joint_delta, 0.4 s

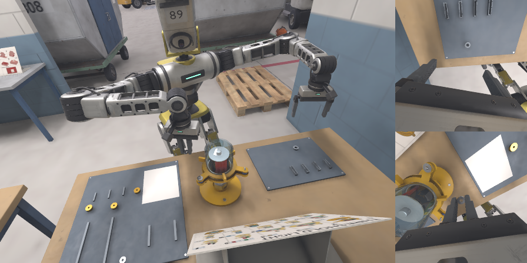R joints 114 51 -106 121 -75 86 -72, 365 -187 187, 0 0 -100, -65 -76 1, 18. L joints 111 60 -109 91 -79 89 -9, 466 346 179, 0 0 -100, -62 -79 0, 110. Torso joints 369. Base. Camera 850 -358 676, -71 33 -63, 49 87 -10

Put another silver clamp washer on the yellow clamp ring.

R498332541440543482511482 L501500500500501501500500 B500500500
